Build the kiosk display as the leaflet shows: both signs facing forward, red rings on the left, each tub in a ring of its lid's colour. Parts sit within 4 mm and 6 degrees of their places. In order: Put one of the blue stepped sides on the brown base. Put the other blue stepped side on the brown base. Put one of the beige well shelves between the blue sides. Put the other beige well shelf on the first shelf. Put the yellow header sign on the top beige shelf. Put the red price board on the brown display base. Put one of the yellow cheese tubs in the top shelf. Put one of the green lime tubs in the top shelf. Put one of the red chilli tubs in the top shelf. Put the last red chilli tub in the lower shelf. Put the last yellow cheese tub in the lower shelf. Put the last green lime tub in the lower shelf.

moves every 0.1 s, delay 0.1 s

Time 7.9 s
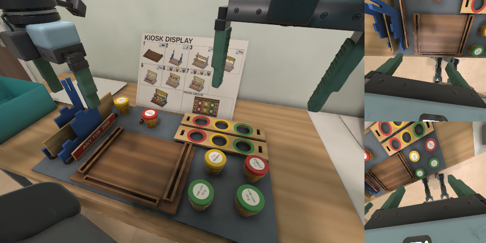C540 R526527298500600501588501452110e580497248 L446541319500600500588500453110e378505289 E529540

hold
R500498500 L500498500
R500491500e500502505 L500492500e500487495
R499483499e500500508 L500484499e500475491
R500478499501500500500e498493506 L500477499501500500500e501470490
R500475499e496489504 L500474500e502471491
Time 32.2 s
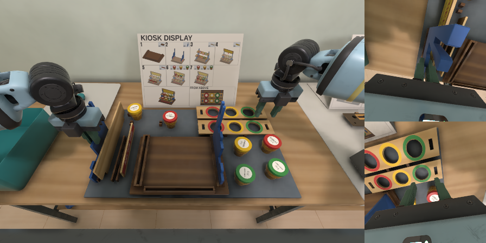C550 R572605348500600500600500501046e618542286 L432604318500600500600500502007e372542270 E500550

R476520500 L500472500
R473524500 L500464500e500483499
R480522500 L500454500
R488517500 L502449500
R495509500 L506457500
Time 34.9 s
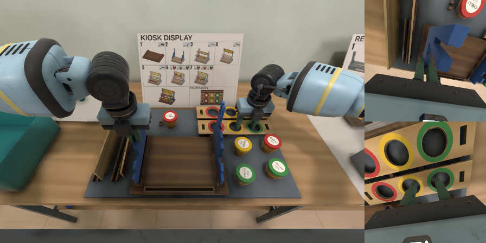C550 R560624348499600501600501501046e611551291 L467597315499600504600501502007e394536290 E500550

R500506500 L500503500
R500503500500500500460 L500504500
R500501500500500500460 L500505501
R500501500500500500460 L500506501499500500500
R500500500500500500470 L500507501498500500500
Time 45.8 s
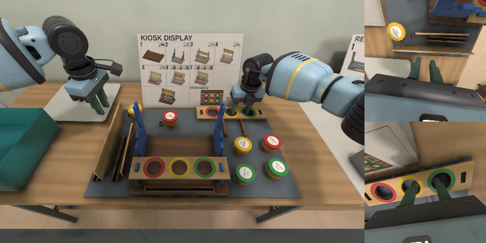C550 R559625369499600501600501502045e593553300 L438590338499600500484500401022e384538283 E500550

R500504500
hold
hold
R500499500500500500460
R500500500500500500460
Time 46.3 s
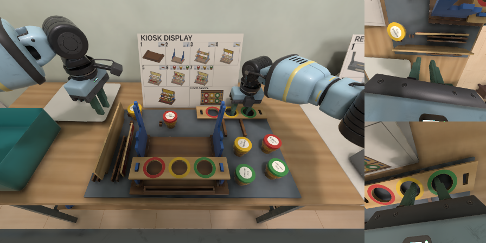C550 R559626369499600501600501502039e592554300 L438590338499600500484500401022e384538283 E500550

R500500500500500500461
hold
R500498500 L500500500500501500500
R500489500 L500499500500505500500
R500476500 L500498500500509500500
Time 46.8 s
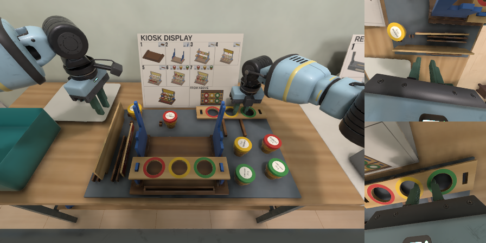C550 R559624369499600501600501502026e593553300 L438589338499600500481500402022e384538283 E500550

R501461500 L500499500500513500500
R500451499e507472499 L500502499500516500500
R498447497 L500504499500518500500
R494448493 L500505500500519500500
R486453486 L500506500500519500500
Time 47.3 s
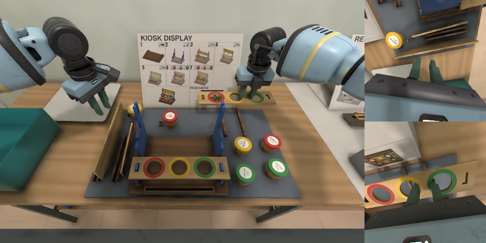C550 R559599367499600501600501501026e597540299 L438591338499600500453500412022e384539283 E500550

R477458478 L500505500500519500500e500500500
R470464472 L500505500500519500500e500499500
R467468470 L500505500500519500500e500501500
R465471468 L500506500500519500500e500503500
R464472467 L500506500500519499500e499502500
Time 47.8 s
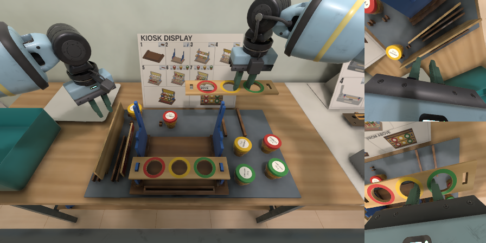C550 R543580352499600501600501501026e599530297 L438594339499600501425500434022e384540283 E500550

R464473467 L500506500500519500500
R464473467e489482501 L500505500500519500500
R464471468 L500504500500519500500
R464474467 L499506500500519500500
R463475467 L500506500500519500500
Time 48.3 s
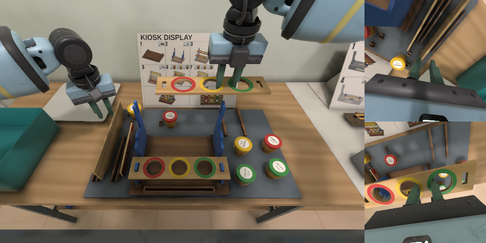C550 R524564333499600501600501501026e592520297 L438596338500600500406500466022e384541283 E500550

R464477467 L500506500500518500500
R467485470 L500506500500517500500
R471497474 L500507500500515500500
R480514483 L500509500500512500500
R490530491e496511505 L500510500500508500500
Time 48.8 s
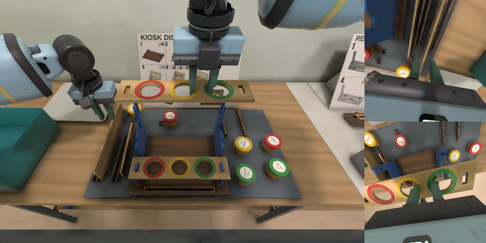C550 R508560318499600500600501501026e583515299 L438600338500600500400500495022e384543283 E500550

R496544498e501516505 L500507500
R499551500
R500554500
R500550500
R500540500
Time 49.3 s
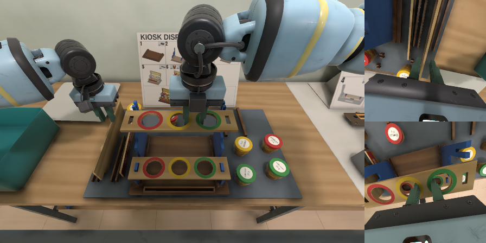C550 R507586317499600500600501501026e583527302 L438601338500600501400500498022e384543283 E500550

R499527500
R499513500 L500500500
R500504499
hold
hold
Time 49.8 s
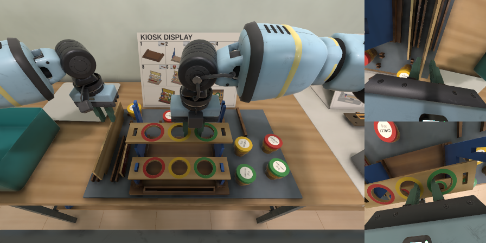C550 R507594317499600500600501501026e583532302 L438601338500600501400500498022e384543283 E500550

hold
R500503503 L501505499
R500507506 L501511499500500499500e500501499
R499508504 L500515499
R499505502 L500516500
R500506500 L500516499
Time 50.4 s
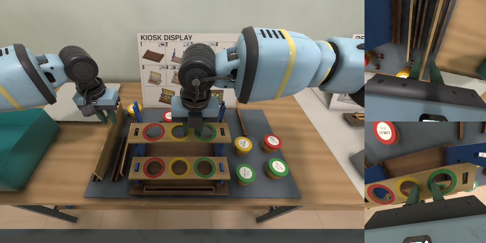C550 R506597319499600500600501501026e582534303 L438607338501600500400501498022e384546283 E500550

R500504500 L500511500
R500505500 L500507500
R500507500 L500503500500500500478
R500507500
R500506500
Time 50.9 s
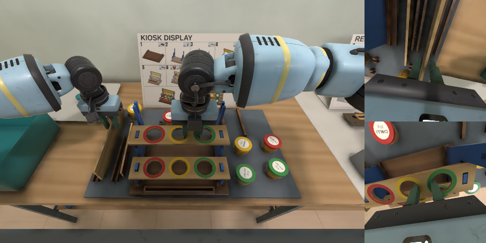C550 R507600319499600500600501501026e582535303 L438611338501600500400501498014e384548283 E500550

hold
hold
hold
hold
R500501500500501500515
hold
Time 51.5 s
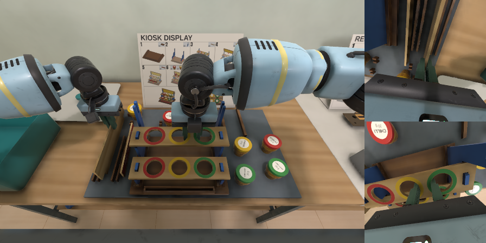C550 R506601319499600500600501501029e582536303 L438611338501600500400501498005e384548283 E500550

hold
hold
R500494500 L500495500500499500500
R500484499 L500486500500497500500
R503474500 L500475500500492500500
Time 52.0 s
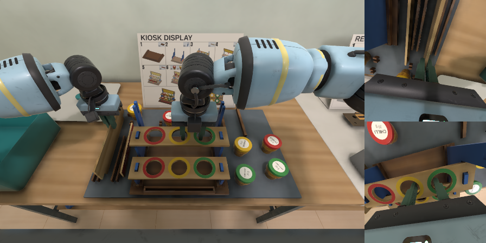C550 R506599319499600500600501501041e583534303 L438608338501600501400501496005e384547283 E500550

R509468501 L501466500500487500500
R519471501501498500532 L501461500500484500500
R532478502503496500500 L502459499499482500500e501480501
R542488502504494500500e539492484 L503457500499482500500e503478502
R547496503505493500500e544495480 L505457500500482500500
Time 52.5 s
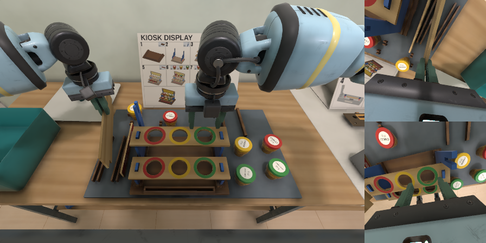C550 R520585320499600504600501506074e596528298 L439587338501600500406501467005e384537283 E500550

R549503503505492500500 L506457500500482500500
R549508503505492500500 L507459499499482501500
R549510504505492500500 L509458499499482500500
R548511504505492500500 L511459499500482500500
R547512502505493501500 L514460498500482500500e513479505
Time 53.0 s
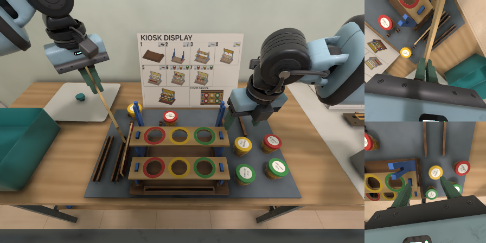C550 R546590323496599514598501521073e619532284 L443565337501600500423501437005e388528285 E500550

R545513502504494501500e533509467 L518462498500482500500e517477506
R538512502 L524465497500482500500e520473505
R525511502 L529469497500482500500e523469504
R513510500 L534479497500482500500e526475506
R505504500 L538488496500482500500
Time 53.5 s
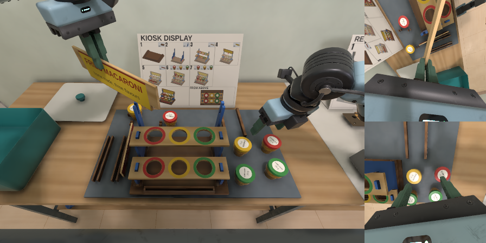C550 R563596324494598517596501527073e631536272 L457548336500600500449501414005e399514288 E500550

L541496495500482500500
L542502495500482500500
R500500500 L542506495500482500500
L542509495500482500500e529496508
L539513495500483500500e528497507
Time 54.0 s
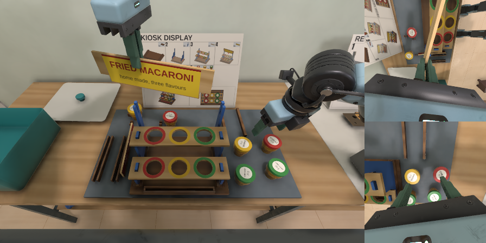C550 R563596324495598517596501526073e631536272 L479549333500600500481500402005e415510294 E500550

L534518496500483500500e524500506
L525521497500486499500e515507506
L513520498500491499500e506507504
L503514499500495500500e501504502
L500505500e499501500
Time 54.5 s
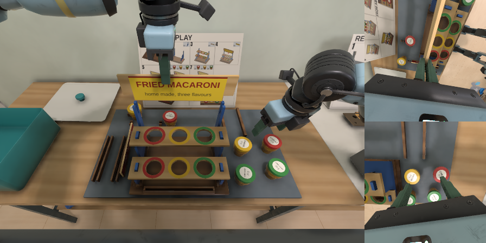C550 R563596324494598517596501526073e631536272 L491559332500600500502500400005e423512296 E500550

Le499501500
L500501500
hold
hold
hold
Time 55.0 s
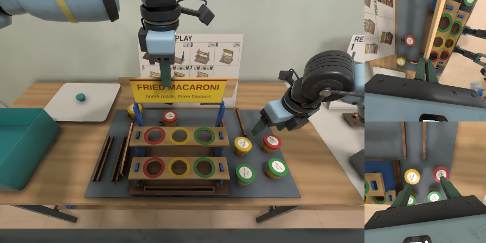C550 R563596324494598517596501526073e631536272 L491559332500600500503500400005e423513297 E500550

hold
L501501499
L501504498500501500500
L501509499
L500512500
L500512500
L500510500
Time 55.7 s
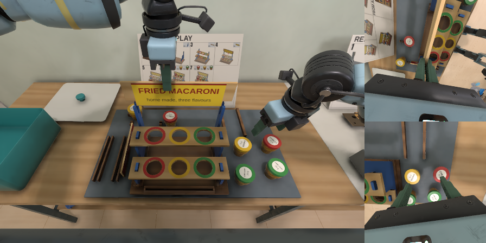C550 R563596324494598517596501526073e631536272 L491563332500600500502500400005e422515297 E500550

L500507500
L500505500
L500504500
L500504500
hold
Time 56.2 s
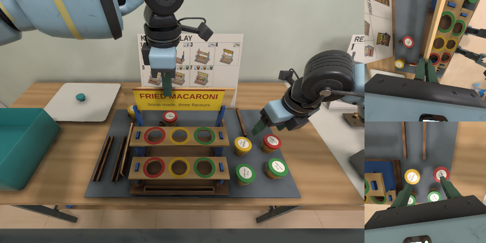C550 R563596324494598517596501526073e631536272 L491567332500600500502500400005e422517298 E500550

hold
hold
L500504500
L500508500
L500510500
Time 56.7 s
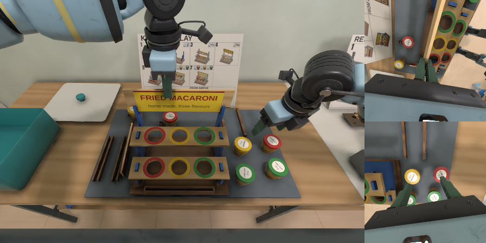C550 R563596324494598517596501526073e631536272 L491569332500600500502500400005e422518298 E500550

L500509500
L500510500
L500512500
L500512500
L500509500e499501500
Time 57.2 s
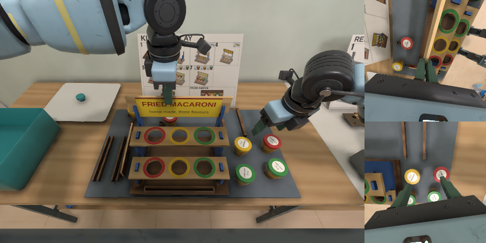C550 R563596324494598517596501526073e631536272 L491575332500600500502500400005e421521299 E500550

hold
hold
hold
L500501500500500500515
hold
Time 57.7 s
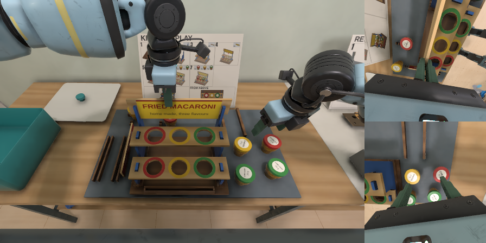C550 R563596324494598517596501526073e631536272 L491576332500600500502500400012e421521299 E500550

hold
hold
L500493500
L500482500
L500471500500496500500
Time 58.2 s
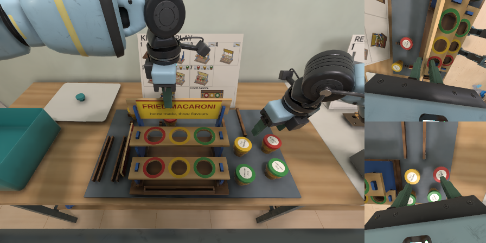C550 R563596324494598517596501526073e631536272 L491573332500600500502500400020e421519298 E500550

L499465500500490500500
L498463501500485500503e502480493
L495463502500482500500e502478492
L491464503500481500500e500480492
L487464504500481500500
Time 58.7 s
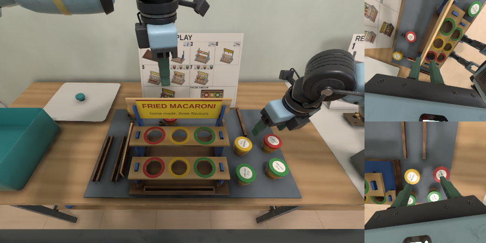C550 R563595324494598517596501526073e631536272 L489553332500600500529500404023e422509295 E500550

L480470506500481500500
L474476508500481500500
L469486509500481500500
L465496510500481500500e480497493
L465505511500482500500e478501493
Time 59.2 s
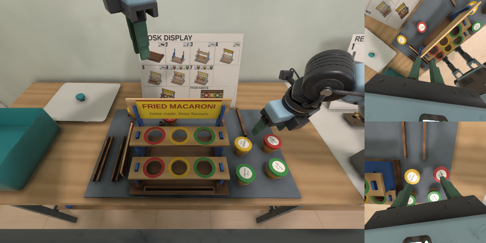C550 R563596324494598517596501526073e631536272 L474542336500600500561500421023e414504290 E500550

L467512510500482500500e478504494
L471520509500482500500e479510497
L476527508500481500500e481512498
L480532506500481501500e485512499
L484534504500482501500
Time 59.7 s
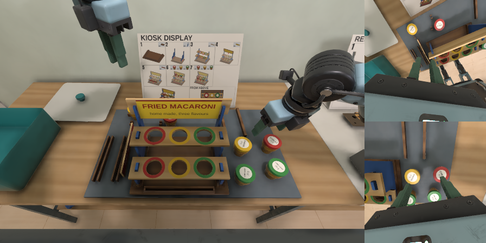C550 R563596324494598517596501526073e631536272 L459554341500600500585500447023e404509288 E500550

L487535504500482500500
L489535503500481499500
L491536503500481500500
L493537502500482500500e493511500
L495537502501482500500
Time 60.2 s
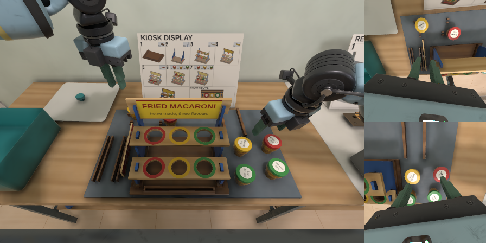C550 R563596324494598517596501526073e631536272 L454574343500600500598500479023e399517289 E500550

L495537501501481500500
L496540501500484500500
L496545501500488500500
L497549501500493500500e500520505
L498550501500497500500e502519505
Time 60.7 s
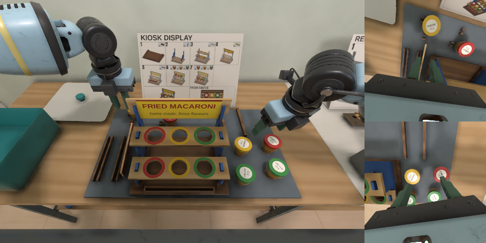C550 R563596324494598517596501526073e631536272 L451597343500600500600500505023e397527291 E500550

L499543501
L499532500
L499520500
L500508500
hold
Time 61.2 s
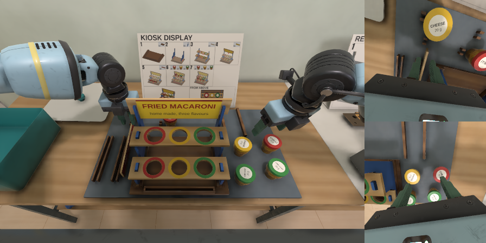C550 R563596324495598517596501526073e631536272 L451612344500600500600500506023e398534292 E500550

hold
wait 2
L501505500
L502510500
L501512500500500499500
L500509501
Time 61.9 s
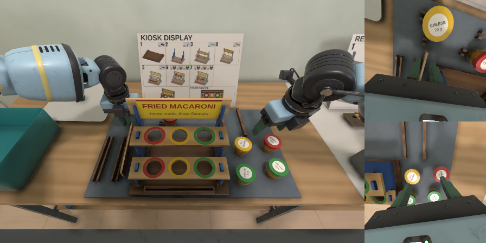C550 R563596324494598517596501526073e631536272 L451615344500600500600500506023e398536293 E500550

L500508500
L501507500
L500505500
L500503500
hold
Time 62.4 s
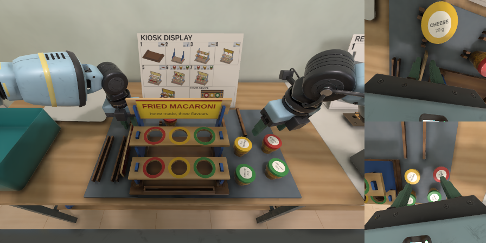C550 R563596324494598517596501526073e631536272 L451618344501600501600499506023e399538293 E500550

hold
L500500500500500500477
hold
hold
hold
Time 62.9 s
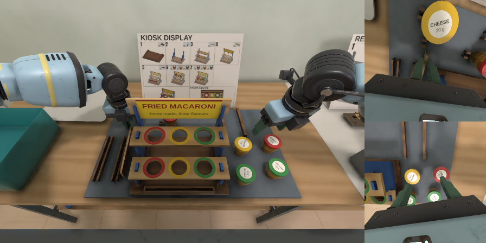C550 R563596324494598517596501526073e631536272 L452619344501600501600499506005e399538293 E500550

R499501500 L500498500
R492507500 L500488500
R483513500 L500476500e499484498
R476520500 L499462501
R474524501 L500451500
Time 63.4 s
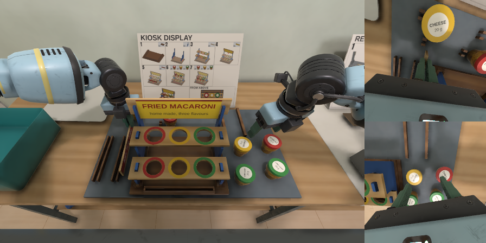C550 R558600324495598517596501526073e627538277 L451612344501600501600499506005e398532292 E500550

R480522500 L500446500
R488516500 L500444500e499474494
R495509500 L500444499e501474495
R499503500501499500500 L500444500e502474493
R500499500 L499444500
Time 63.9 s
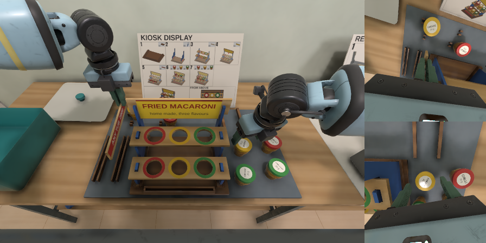C550 R550609324495598517596501527073e623541282 L451582343501600501600499505005e397519288 E500550

R500500499500500500500 L501446499
L504454497
L510463492500501501500
L520476483500507501500e509484497
L530487474499513501500e511488500
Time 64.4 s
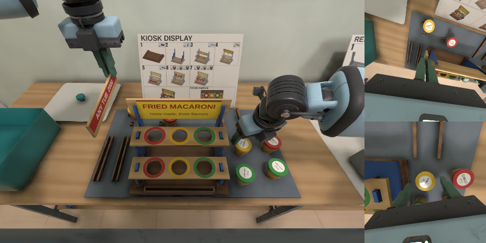C550 R551609324495598517596500527073e623541282 L454557341500600501600500504005e400509286 E500550

L536497469499517501500e512492502
R500499501 L538502468499518500500e512494503
L538508468499519501500
L539509467499520501500
L539510467499519501500
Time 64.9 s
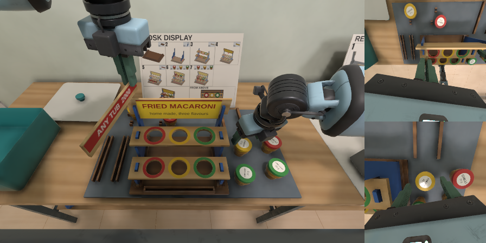C550 R551608324495598517596501527073e623541282 L474557324498600500596502471005e408506289 E500550

L538509468499519500500
L538509468499519500500e527496507
L538509467500519501500
L538509467500519501500
L538510468500520501500
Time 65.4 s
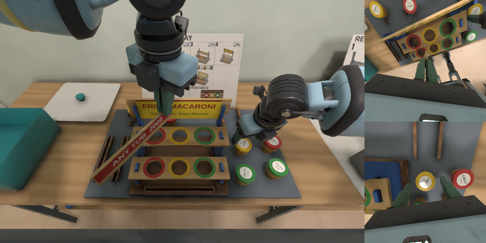C550 R551608324495598517596500527073e623541282 L495562307496600501579504439005e424505293 E500550

L538512469500519501500
L537515469500519501500e539503504
L534521472500519500500e536505503
L528528476500519500500
L518536484500518501500
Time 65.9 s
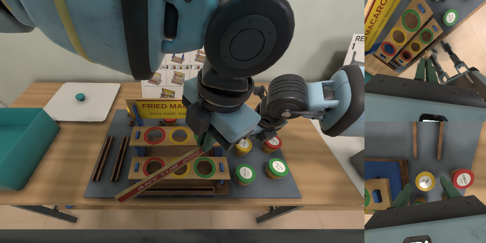C550 R550608324495598517596500527073e623541282 L515571291495600503552505415005e443508296 E500550

L509543493500518501500
L503548498500518500500e509524508
L500550500500519500500
L499549500501519501500
L500547500501518501500
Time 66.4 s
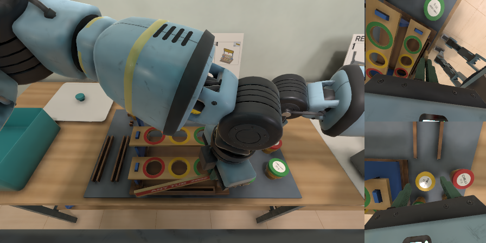C550 R551608323495598517596500527073e623541281 L519596288494600505519506402005e450522300 E500550

L500537500500513500500
L500525500500507500500
L499512500500503500500
L500504500
hold
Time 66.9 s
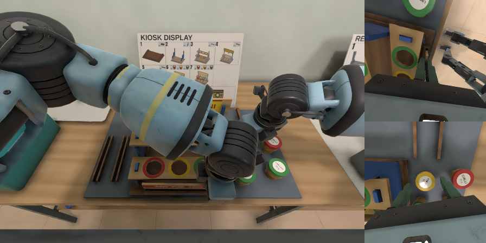C550 R551608323495598518596500527073e623541281 L519610288495600506502506400005e451529301 E500550

hold
hold
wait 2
R499505500 L499502500
R499511500499499500500 L499505500e503499499
R499514500 L499506500
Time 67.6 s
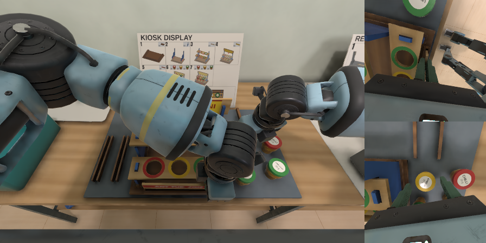C550 R550610324495598517596501527073e622542282 L518612288494600506502506400005e452529301 E500550

R500513500 L500504500
R500512499 L500505500
R500510500 L500505500
R500507500 L501505500
R500503500500500501460 L502504500
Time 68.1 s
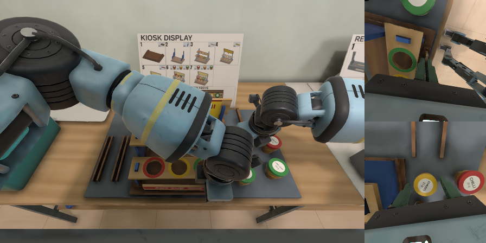C550 R550616323495598516596501528073e622545283 L519615288495600506502506400005e452531302 E500550

R500501500500500501460 L501503500501500498500
R500500500500500500460 L500502500501500497500
R500500500500500499460 L499502500500500497500
R500500500500500500490 L499503500500500497500
R500500500500501500490
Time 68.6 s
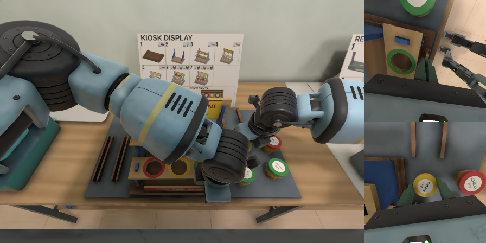C550 R550617323494598516596501528055e622545282 L519616288499600507502507400005e450532302 E500550

R500500500500500500490
hold
hold
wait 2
L500501500499500500510
L500501500499500500507
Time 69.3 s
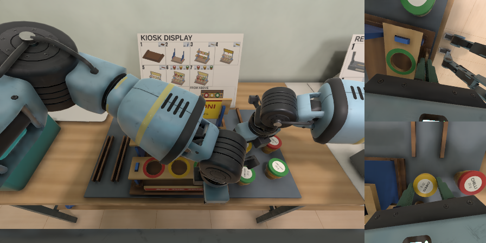C550 R550617323494598516596501528055e622545282 L519616288500600507502507400006e450532302 E500550

L500501500500500500500
hold
L500493500
L500480500
L498466504
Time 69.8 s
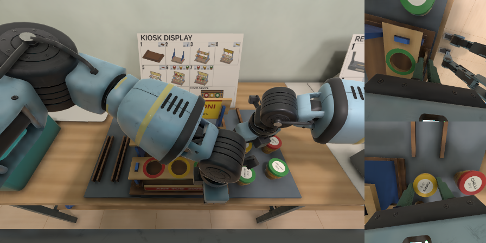C550 R550617323494598516596501528055e622545282 L519614288500600507502507400012e449530302 E500550

L495456511
L491452519500500500540e481474496
L489453525500500499540e477474495
R500494500 L487455529499500498540
R500484500 L486456532499500498540
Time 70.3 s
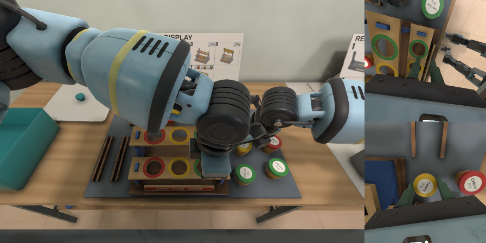C550 R550616323494598516596501528055e622545282 L514590297501600507502507400039e437517300 E500550

R500472500e502484498 L485459533499500498528
R500460500e503479497 L485460534499500498500
R498452500500501500500e501477498 L485460535499500497500
R497449499e500477498 L484461535499500497500
R495448500500503500500e496475500 L483463537499500498500
